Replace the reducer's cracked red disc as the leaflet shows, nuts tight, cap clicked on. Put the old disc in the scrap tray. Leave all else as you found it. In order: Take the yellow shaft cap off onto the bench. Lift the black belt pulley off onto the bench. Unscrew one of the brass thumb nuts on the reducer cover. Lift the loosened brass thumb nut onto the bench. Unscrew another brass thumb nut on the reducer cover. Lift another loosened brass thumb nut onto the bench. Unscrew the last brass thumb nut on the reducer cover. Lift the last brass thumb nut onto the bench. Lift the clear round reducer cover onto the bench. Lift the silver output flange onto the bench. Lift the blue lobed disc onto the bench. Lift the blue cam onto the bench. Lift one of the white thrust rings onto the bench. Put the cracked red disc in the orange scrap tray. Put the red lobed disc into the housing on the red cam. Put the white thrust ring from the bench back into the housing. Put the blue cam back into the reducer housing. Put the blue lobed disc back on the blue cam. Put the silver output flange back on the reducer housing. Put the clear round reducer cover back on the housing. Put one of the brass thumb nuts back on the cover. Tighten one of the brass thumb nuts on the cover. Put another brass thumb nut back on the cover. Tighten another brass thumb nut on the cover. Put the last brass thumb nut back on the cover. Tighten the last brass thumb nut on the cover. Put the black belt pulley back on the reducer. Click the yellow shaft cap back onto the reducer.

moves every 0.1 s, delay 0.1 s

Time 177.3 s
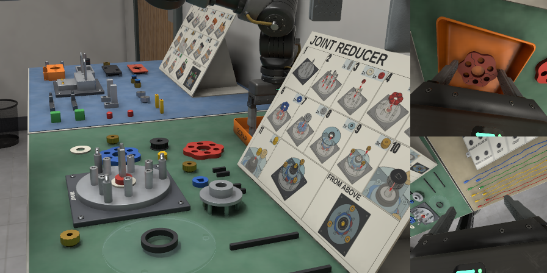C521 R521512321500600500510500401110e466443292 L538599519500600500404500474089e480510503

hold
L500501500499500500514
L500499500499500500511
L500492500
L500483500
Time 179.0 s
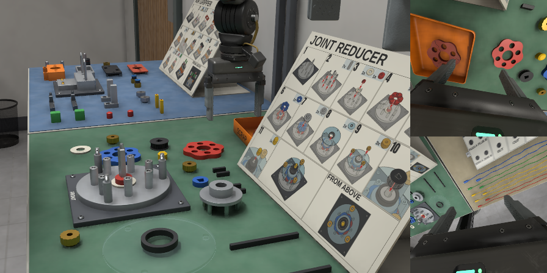C521 R521512321500600500510500401110e466444292 L512586510500600500404500474100e459495530

L461500470e489494509
L469501468499502501500e498490500
L479501471499502501500e504491495
L488501478e505498496
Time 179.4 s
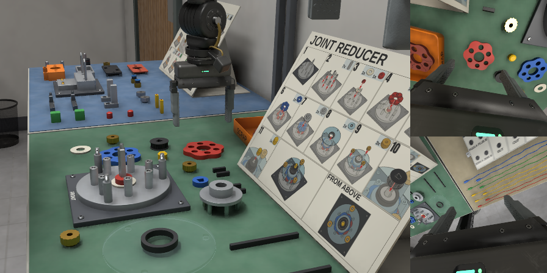C521 R521512321500600500510500401110e466443292 L496586499501600500403501475103e453493535

L495505488e505504497
L499509497e504504497
Le501503500
L500502500
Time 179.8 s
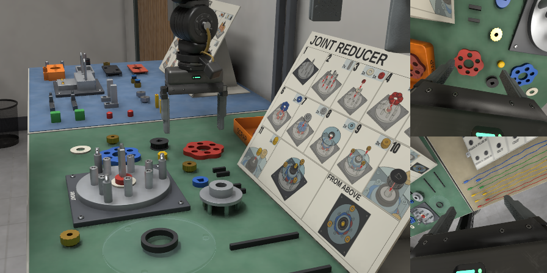C521 R521512321500600500510500401110e466443292 L493588493500600500403500476103e455494533

hold
hold
B499500500
B491500502
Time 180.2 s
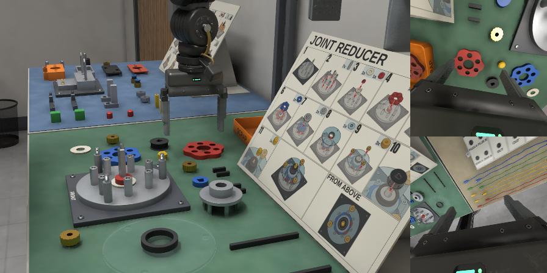C521 R521512321500600500510500401110e466443292 L493588493500600500403500476103e455494533

B476500506
B461500511
B451499515
B450499515
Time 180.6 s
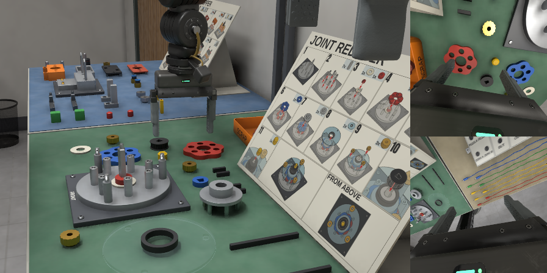C521 R516513322499600500511500401110e459443292 L484589494499600500403499475103e444494533

B455499512
B467500508
B485500504
hold
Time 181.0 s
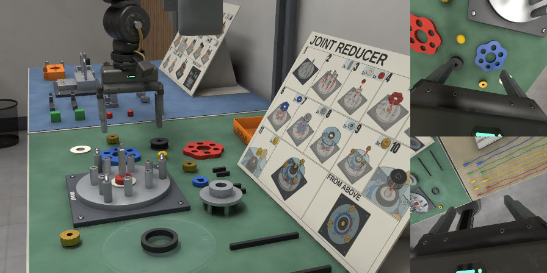C521 R496511325501600500515500401110e444443293 L459587495500600500404500471103e421494534

hold
hold
hold
hold
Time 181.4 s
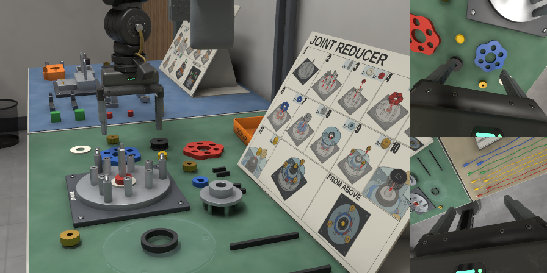C521 R498512325500600500515500401110e444443293 L460588495499600500404499471103e420494533

hold
hold
hold
hold
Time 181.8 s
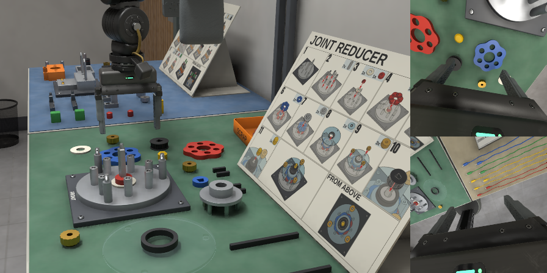C521 R497512325500600500515500401110e443443293 L460588495500600500404500471103e420494533

hold
L508499500
L519500501
L532500502
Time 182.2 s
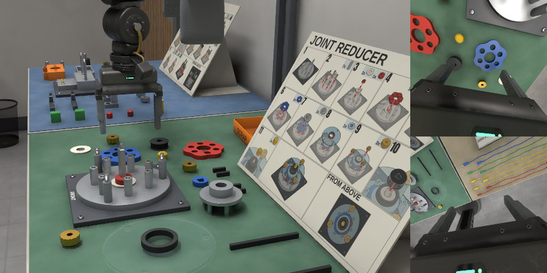C521 R497512325500600500515500401110e444443293 L460588495500600500404500471103e420494533

L542501503
L549500503
L550500503
L550499502501500499500e529499467
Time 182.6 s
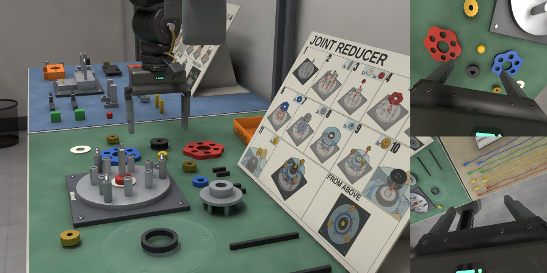C521 R497512325500600500515500401110e444443293 L477588496499600499404499471103e429495525

L547500502
L537504502
L525510502
L512514502
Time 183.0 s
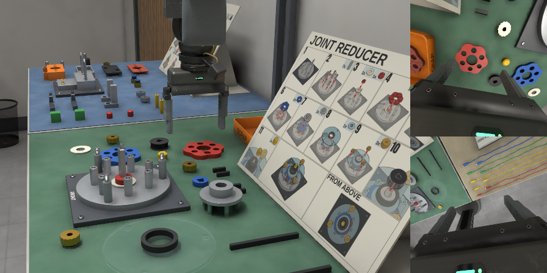C521 R497512325500600500515500401110e443443293 L495589497499600500404499471103e441496512

L503515501
L500510501
L500504500
hold
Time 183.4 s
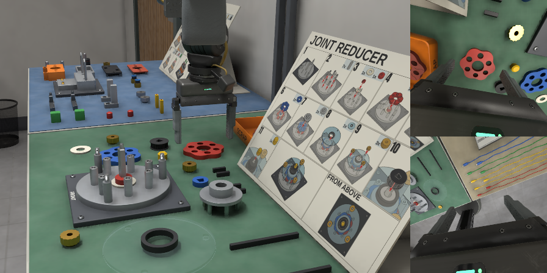C521 R497512325500600500515500401110e443443293 L498594498500600500404500471103e443500509

hold
hold
hold
L500506499
L500512498
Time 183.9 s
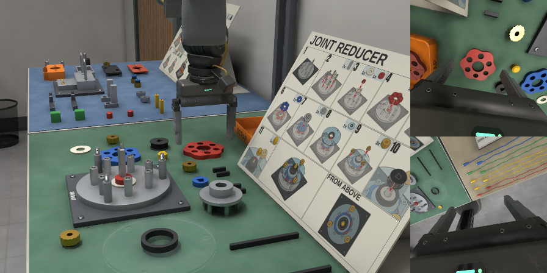C521 R497512325500600500515500401110e443443293 L498594498500600500404500471103e443500509

L499515498
L499512499
L500507500
L500503500
